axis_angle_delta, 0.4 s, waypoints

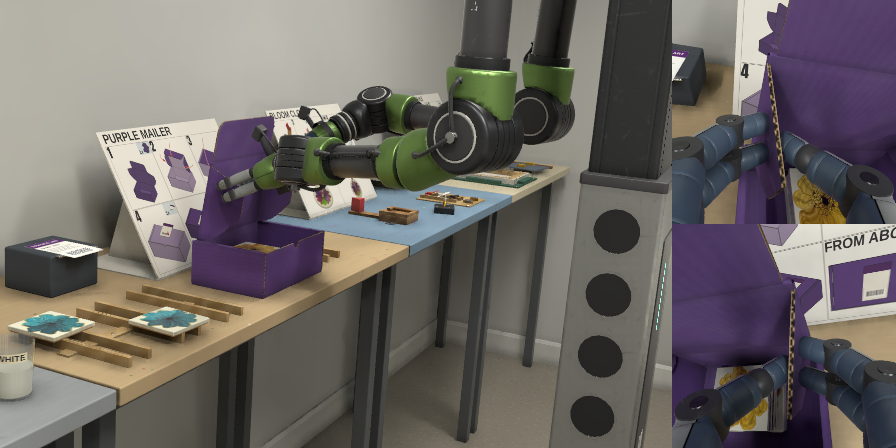R 580 -167 190, 71 16 -69, 6 -98 -16, 1, tips 0 -1 141, 12 17 147, -12 17 144. L 576 17 189, 89 -17 -42, -13 -98 13, 1, tips 0 1 141, 12 -18 147, -12 -17 144. Base. Camera -290 1416 491, 41 -89 -21, -90 -44 6

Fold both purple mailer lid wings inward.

right position: -0.1 0.2 0.1; rotation: 0.11 -0.28 0.96 0.3; gripper: 0.0; thumb: 0.0 0.6 -0.2; index: 0.0 -1.4 -0.5; middle: 0.0 -0.3 -0.1
left position: -0.1 -0.3 0.1; rotation: 0.36 -0.25 -0.90 0.4; gripper: 0.0; thumb: 0.0 -0.5 -0.3; index: 0.0 1.5 -0.5; middle: 0.0 0.5 -0.1
base: 0.0 0.0 0.0
